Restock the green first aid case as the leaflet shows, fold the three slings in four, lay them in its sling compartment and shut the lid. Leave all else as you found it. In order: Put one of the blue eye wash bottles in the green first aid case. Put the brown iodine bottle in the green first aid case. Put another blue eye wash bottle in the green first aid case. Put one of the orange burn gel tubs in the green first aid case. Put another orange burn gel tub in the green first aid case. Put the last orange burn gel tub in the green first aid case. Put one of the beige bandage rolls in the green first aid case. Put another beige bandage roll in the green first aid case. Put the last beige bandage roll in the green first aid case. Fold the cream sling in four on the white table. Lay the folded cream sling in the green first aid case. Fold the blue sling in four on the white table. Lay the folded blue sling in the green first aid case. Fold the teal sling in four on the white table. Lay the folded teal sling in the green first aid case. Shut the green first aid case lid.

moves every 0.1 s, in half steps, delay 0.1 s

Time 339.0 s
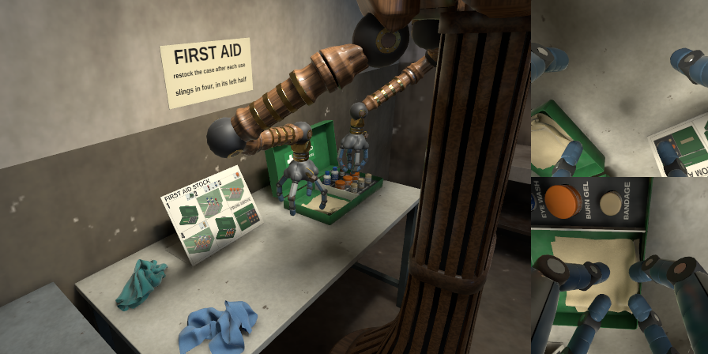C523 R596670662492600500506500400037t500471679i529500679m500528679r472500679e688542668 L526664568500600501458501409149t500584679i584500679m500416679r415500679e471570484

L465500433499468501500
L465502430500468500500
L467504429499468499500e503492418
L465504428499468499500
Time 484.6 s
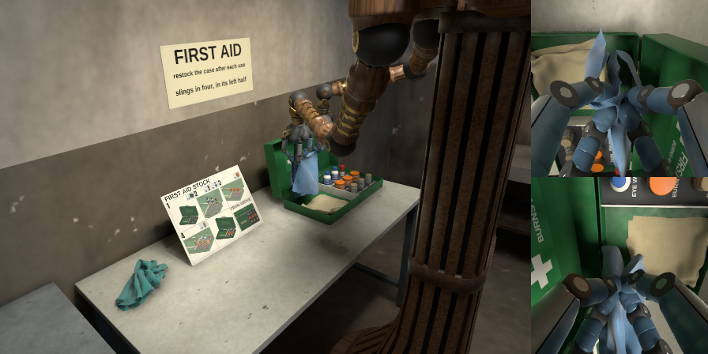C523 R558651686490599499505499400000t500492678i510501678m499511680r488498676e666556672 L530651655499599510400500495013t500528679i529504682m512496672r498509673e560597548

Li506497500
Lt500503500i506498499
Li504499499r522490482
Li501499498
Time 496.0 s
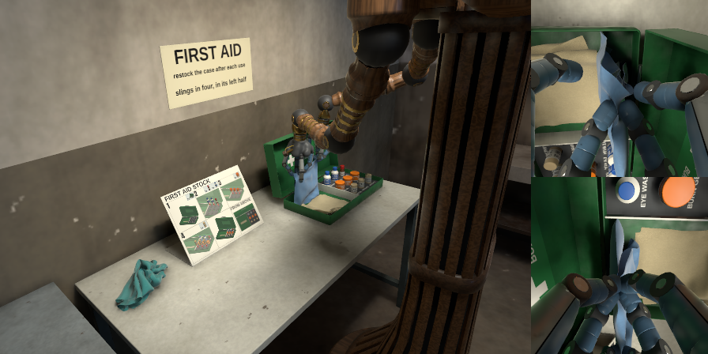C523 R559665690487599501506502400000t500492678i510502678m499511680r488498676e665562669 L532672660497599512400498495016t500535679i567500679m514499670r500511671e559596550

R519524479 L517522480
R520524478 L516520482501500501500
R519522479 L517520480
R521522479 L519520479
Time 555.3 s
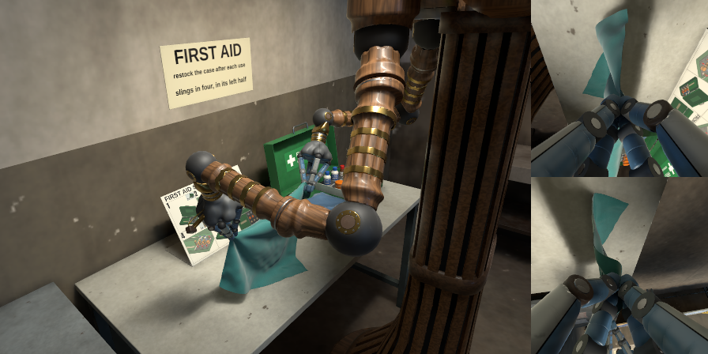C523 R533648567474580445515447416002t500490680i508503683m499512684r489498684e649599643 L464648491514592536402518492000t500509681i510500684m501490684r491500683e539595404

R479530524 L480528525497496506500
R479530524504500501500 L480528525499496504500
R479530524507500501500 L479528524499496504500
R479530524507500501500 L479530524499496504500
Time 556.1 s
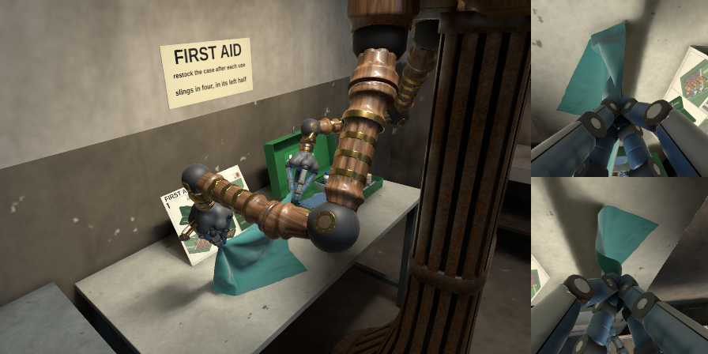C523 R522661577474583451516453413002t500490680i508503683m499512684r489498684e640599643 L453662502508594534402514486000t500509681i510500684m501490684r491500683e531599414

R477528525506502500500e476506493 L477528525499496504500
R479528524506500500500 L480528525499496504500
R477528522506500500500 L480528525499496504500
R477528525506500500500 L479528524499494504500
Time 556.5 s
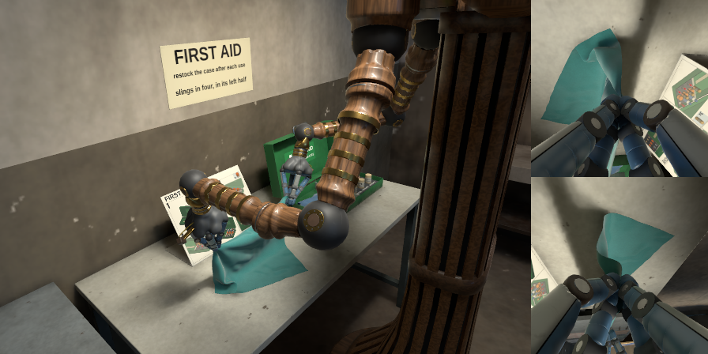C523 R516669583475585454516457411002t500490680i508503683m499512684r489498684e635600642 L447669508505594533402512483000t500509681i510500684m501490684r491500683e527601420

R477528525506500500500 L477528525500494506500
R479528524 L479528524500496506500
R479528524504502501500 L480528525499496504500e484510532
R479530524507502501500 L480526525497496506500
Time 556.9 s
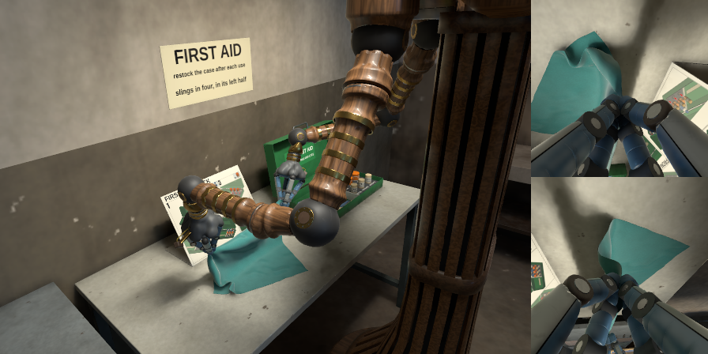C523 R510675588475586456516459410002t500490680i508503683m499512684r489498684e629600642 L442676513502594533403510480000t500509681i510500684m501490684r491500683e523602425

R476528524 L480528525497496506500
R477528522506500500500 L479528524499494504500
R481526521506500500500 L480530522499494504500
R483524520506500500500 L486532520500494506500
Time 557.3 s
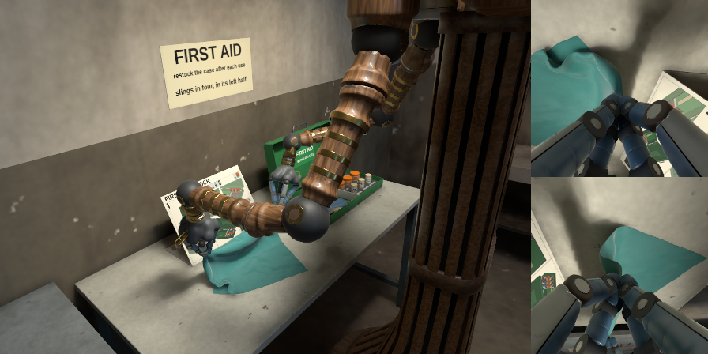C523 R505682593475588459515462409002t500491680i508503683m499512684r489498684e623600641 L436682518499595531403507476000t500509681i510500684m501490684r491500683e519604431

R486520517508500500500 L489536517499492507500
R490516513511502500500 L491538514497490508500
R491516508511502500500 L496540513497490508500
R493516510510500499500 L496540510499490507500e510516527
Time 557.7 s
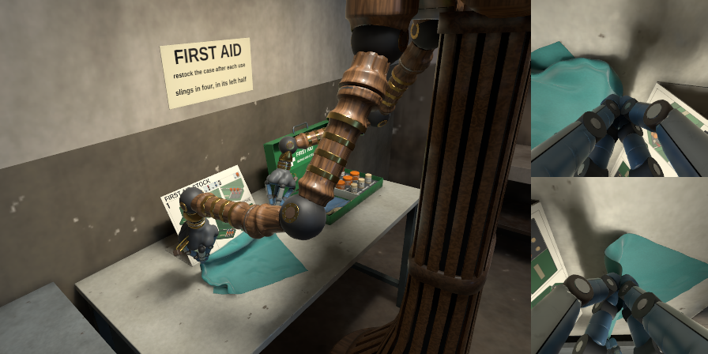C523 R501687597476590464515467407002t500491680i508503683m499512684r489498684e618599641 L433691522494595530404503471000t500509681i510500684m501490684r491500683e517605436

R494514508510500499500 L496536510499490507500
R496510507510500499500 L497532508499492507500
R499506504 L500522506500494506500
R500504503503500500500 L501512504499496504500
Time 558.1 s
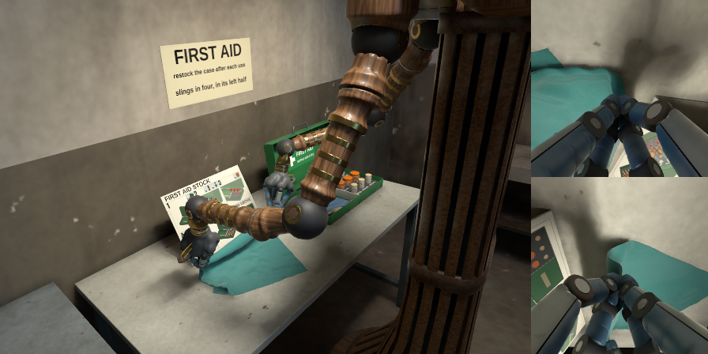C523 R498691599477593471515474405002t500491680i508503683m498512684r489498684e614598640 L431701524488595528407498464000t500509681i510500684m501490684r491500683e519608441

hold
hold
R503498500501500501500
hold
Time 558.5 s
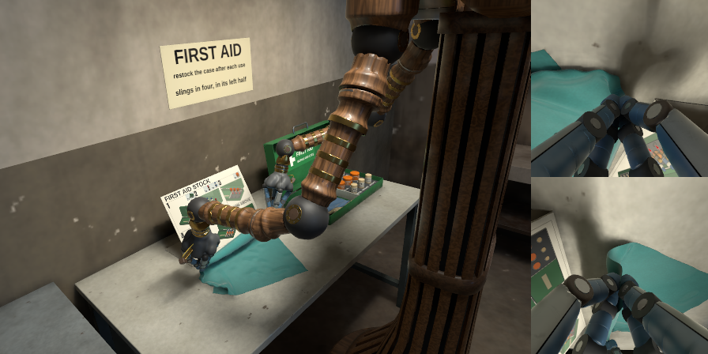C523 R498692599477593472515475404002t500491680i508503683m498512684r489498684e613598640 L430702525486595527407497463000t500509681i510500684m501490684r491500683e520609442

hold
Lt500472481i459500473m499541473r543500471
Lt500484488i469500481m499530481r530500482
Lt500505496i497500493m499503493r503500493
L503498500t500521498i519500497m499481497r479500496
Lt500520499i523499495m499475496r476499495
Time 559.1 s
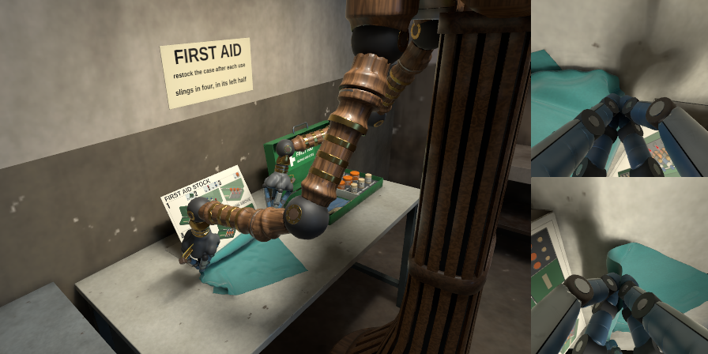C523 R498692599477593472515475404002t500491680i508503683m498512684r489498684e613598640 L430702525486595527407497463000t500510680i510501684m501490684r491500683e520609442

Li523498498m500476499r476499497
Lt500507500i512499499m500488499r487500500
Li504500500r496500501
hold
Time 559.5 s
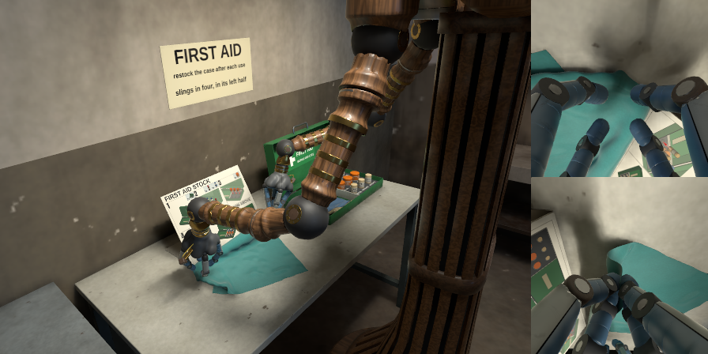C523 R498692599477593472515475404002t500491680i508503683m498512684r489498684e613598640 L430702525486595527407497463044t500531679i532500678m500468679r468500678e520609442

L504492499
L503488497
L503486497
L503486497
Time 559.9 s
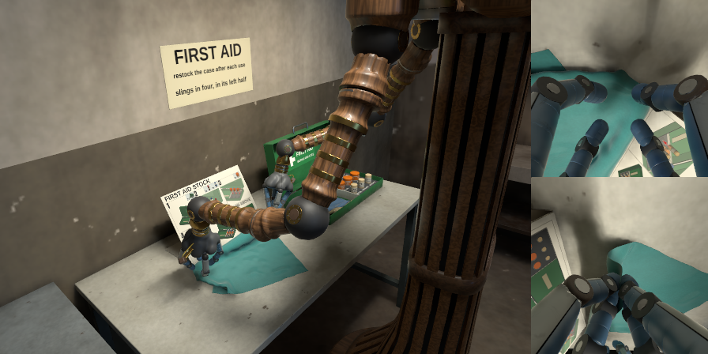C523 R498692599477593472515475404002t500491680i508503683m498512684r489498684e613598640 L431701524486595527407497463045t500532679i533500679m500467678r467500679e520609441

L503488497
L504488499
L504486499
L504486499
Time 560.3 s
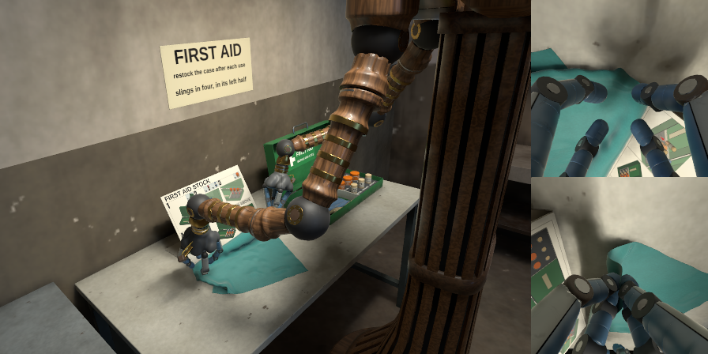C523 R498692599477593472515475404002t500491680i508503683m498512684r489498684e613598640 L431698524486595527407497463045t500532679i533500679m500467678r467500679e520608440

L504486499
L504488499
L504492499
hold
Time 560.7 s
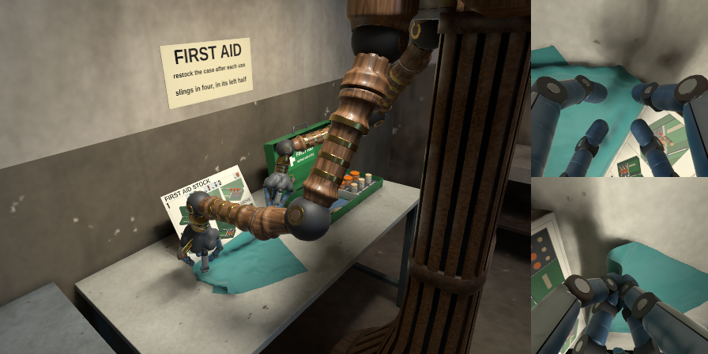C523 R498692599477593472515475404002t500491680i508503683m498512684r489498684e613598640 L431696523486595527407497463045t500532679i533500679m500467678r467500679e521608439

hold
L504490499
L509478497e504500499
L520464494499496499500e513504496
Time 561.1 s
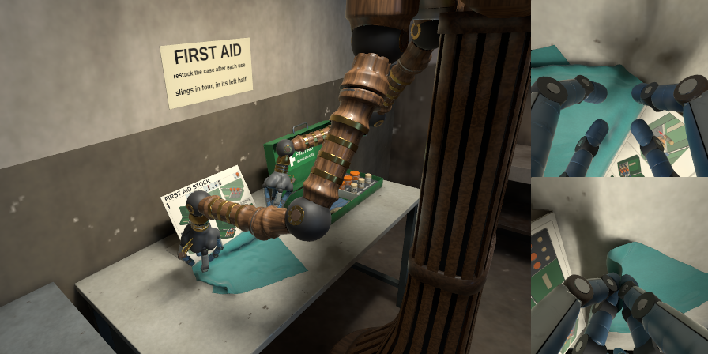C523 R498692599477593472515475404002t500491680i508503683m498512684r489498684e613598640 L431695523486595527407497463045t500532679i533500679m500467678r467500679e521608439

L530454496499490496500e517506494
L540466497496482493500
L548484503493476493500
L551494509492474491500
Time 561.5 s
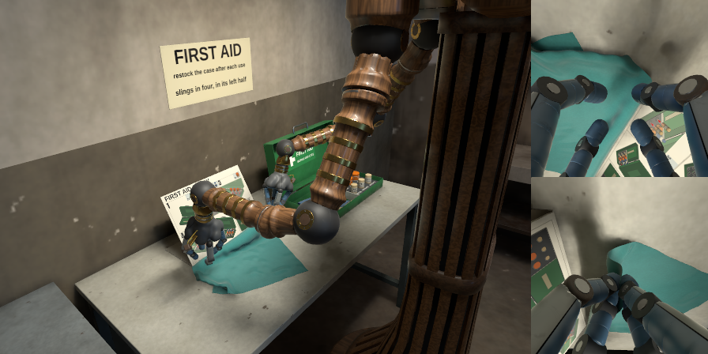C523 R498692599477593472515475404002t500491680i508503683m498512684r489498684e613598640 L437687522486596525411499455045t500533679i533500679m500467678r467500679e526610437

L549498507492472491500
L551500506492472491500
L551498506493474490500
L549498507493474490500
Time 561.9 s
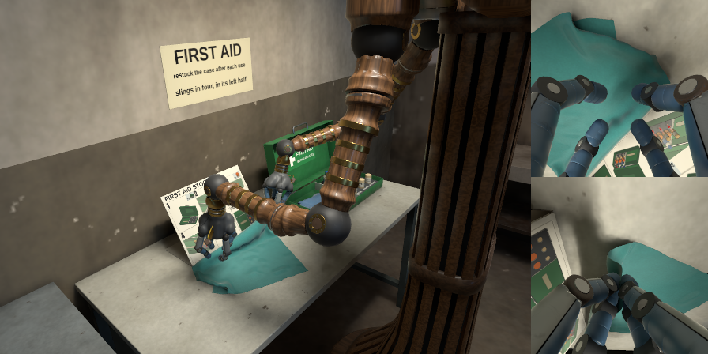C523 R498692599477593472515475404002t500491680i508503683m498512684r489498684e613598640 L447687524488598517422501438045t500533679i533500679m500467678r467500679e534614442

L549498507492472491500e528518534
L551498506492472491500
L551500506492474491500
L549500505492474491500
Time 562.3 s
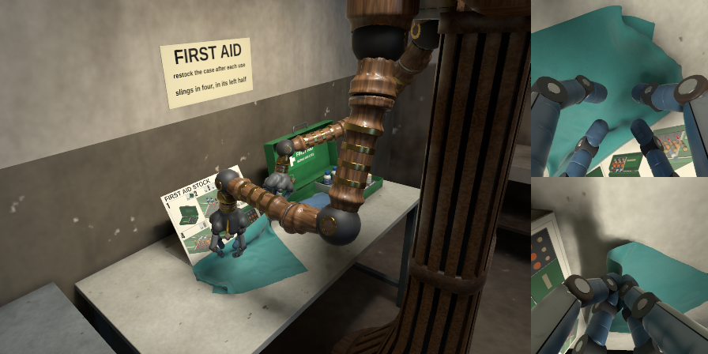C523 R498692599477593472515475404002t500491680i508503683m498512684r489498684e613598640 L458686525491599510437502422045t500533679i533500679m500467678r467500679e541618447

L548498506492472491500
L551500506493472490500
L552502505493474490500
L555504505493474493500
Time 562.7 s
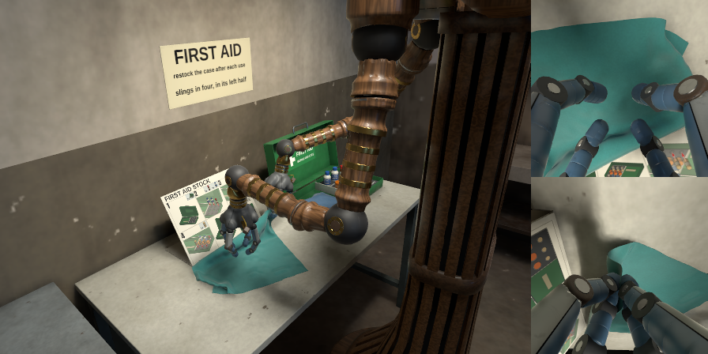C523 R498692599477593472515475404002t500491680i508503683m498512684r489498684e613598640 L469686526496600503455501411045t500533679i533500679m500467678r467500679e546620451

L559506506494472494500
L564510505497472494500
L566512505499472496500
L565514503499470499500
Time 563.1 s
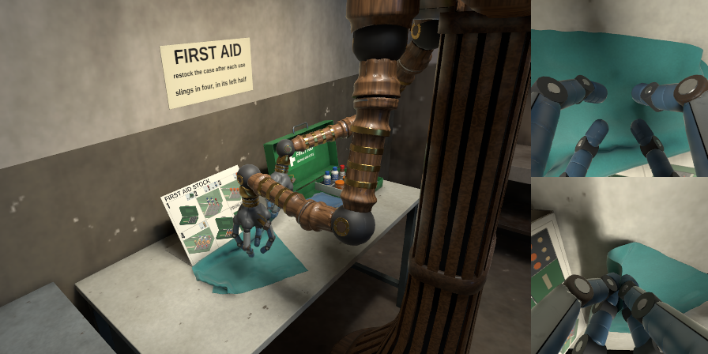C523 R498692599477593472515475404002t500491680i508503683m498512684r489498684e613598640 L480688528500600500473500404045t500533679i533500679m500467678r467500679e551620450

L565514503499470499500
L566512505499472496500
L565514503499472496500
L565514503500472497500
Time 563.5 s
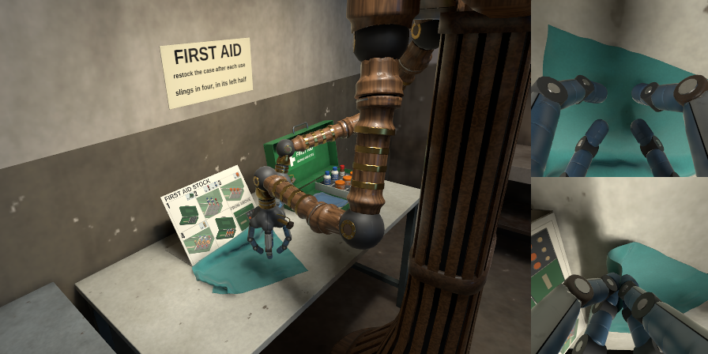C523 R498692599477593472515475404002t500491680i508503683m498512684r489498684e613598640 L494691529501600499495499400045t500533679i533500679m500467678r467500679e555619444

L566512505500472497500e511496483
L566512505499472496500e510496487
L565514503497472497500
L565516503499472499500
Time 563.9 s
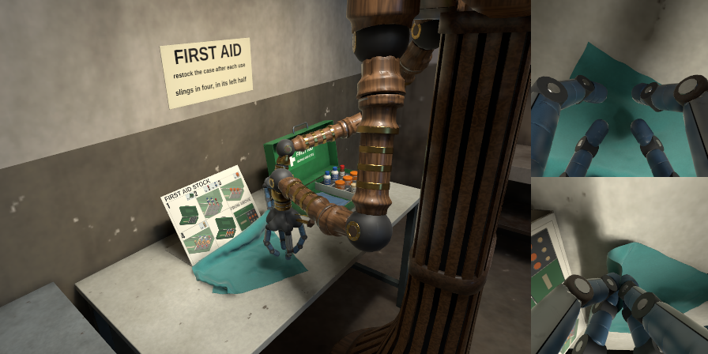C523 R498692599477593472515475404002t500491680i508503683m498512684r489498684e613598640 L509694530503600499518498402045t500533679i533500679m500467678r467500679e558618440

L562518503500472497500
L552530502500478497500
L537540500499484499500
L520534500
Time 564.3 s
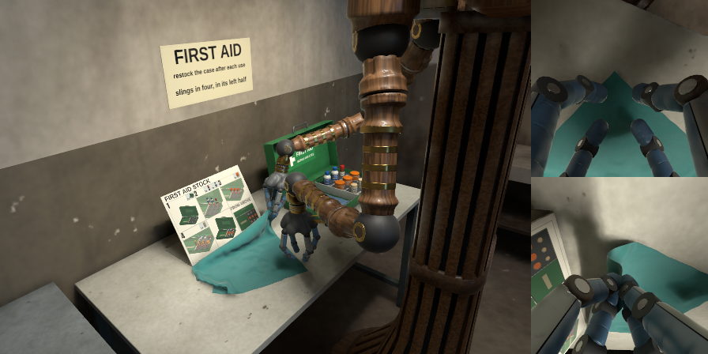C523 R498692599477593472515475404002t500491680i508503683m498512684r489498684e613598640 L524700531504600498540497408045t500533679i533500679m500467678r467500679e561618437

L506522500
L501510499501500499500
hold
L501500499
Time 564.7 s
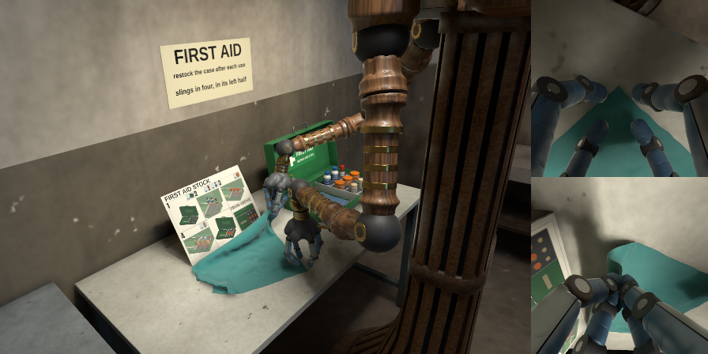C523 R498692599477593472515475404002t500491680i508503683m498512684r489498684e613598640 L526705531505600498543496410045t500533679i533500679m500467678r467500679e562618438

hold
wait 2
L500498500
L500500500
L500500500
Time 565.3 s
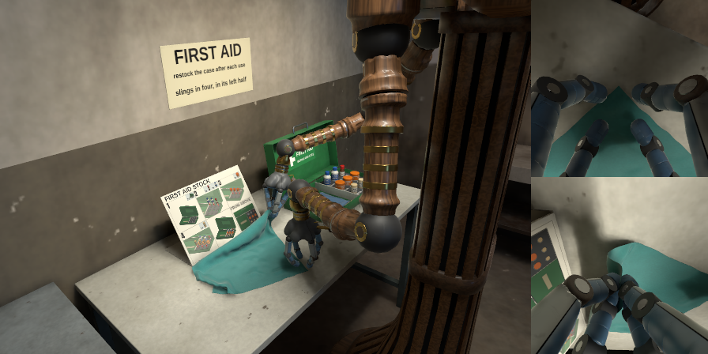C523 R498692599477593472515475404002t500491680i508503683m498512684r489498684e613598640 L526705531505600498543496410045t500533679i533500679m500467678r467500679e562618438

hold
hold
L501502499
L501508499
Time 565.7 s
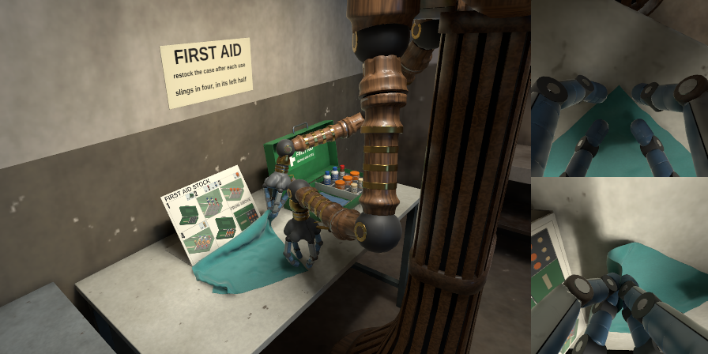C523 R498692599477593472515475404002t500491680i508503683m498512684r489498684e613598640 L526706532505600498543496410045t500533679i533500679m500467678r467500679e562618438

L504514499
L504520499
L504524499
L504524499
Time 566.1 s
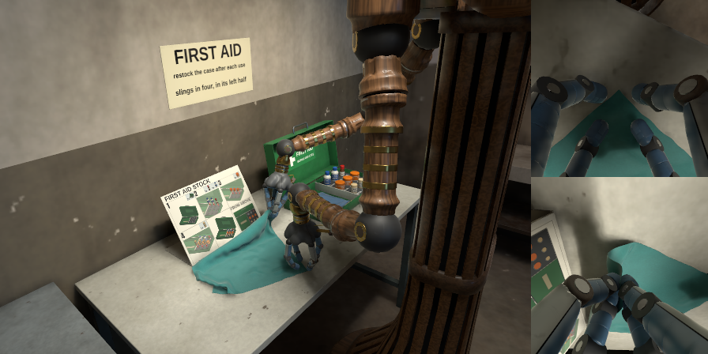C523 R498692599477593472515475404002t500491680i508503683m498512684r489498684e613598640 L526710532505600498543496410045t500533679i533500679m500467678r467500679e562618439

L504516499
L504508499
L501504499
hold
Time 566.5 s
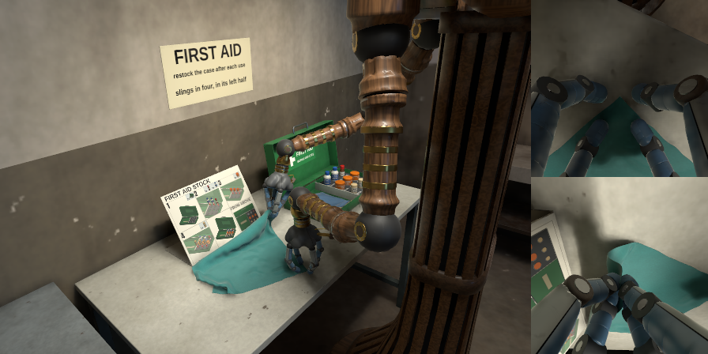C523 R498692599477593472515475404002t500491680i508503683m498512684r489498684e613598640 L526713532505600498543496410045t500533679i533500679m500467678r467500679e562618439

hold
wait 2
L503502500
L503504500
L501504499
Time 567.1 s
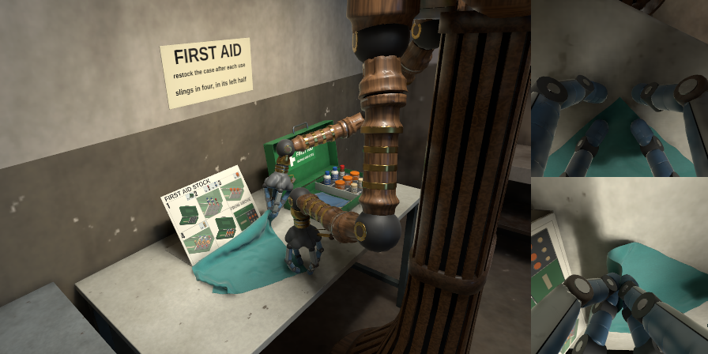C523 R498692599477593472515475404002t500491680i508503683m498512684r489498684e613598640 L526713532505600498543496410045t500533679i533500679m500467678r467500679e562618439

L501504499
hold
L503502497
L503504497
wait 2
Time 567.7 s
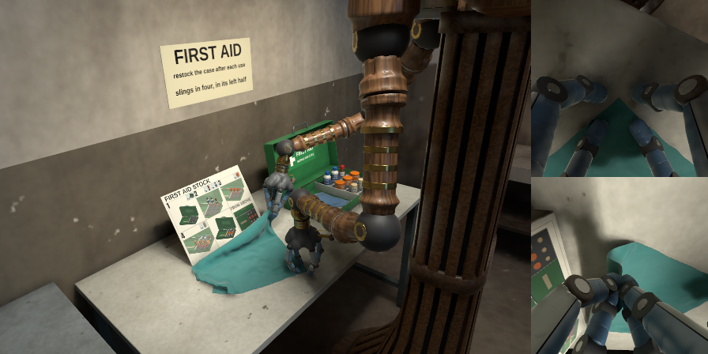C523 R498692599477593472515475404002t500491680i508503683m498512684r489498684e613598640 L526714532505600498543496410045t500533679i533500679m500467678r468500678e562618440

Lm500500501
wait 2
Lt500496500i496500500m500504500r504500500
L500504500m500505500
L499504499t500496500i496500500
L499502499t500496500i495500500m500504500r503500500
L497502497t500496500m500504500r503500501
